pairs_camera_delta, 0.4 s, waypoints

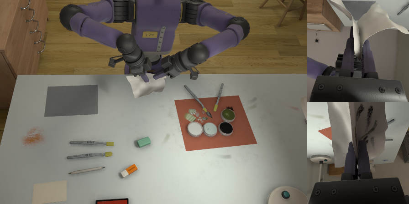R -26 -89 989, 34 55 76, 9 -83 56, 2. L 13 -100 965, -74 32 60, -9 83 -55, 10. Camera 958, 9 -55 -83

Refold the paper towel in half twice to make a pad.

R: position x=+0 y=+0 z=+0 grip=+1 | L: position x=-11 y=+6 z=+11 rotation rx=+1.3 ry=-13.5 rz=+9.0 grip=-1
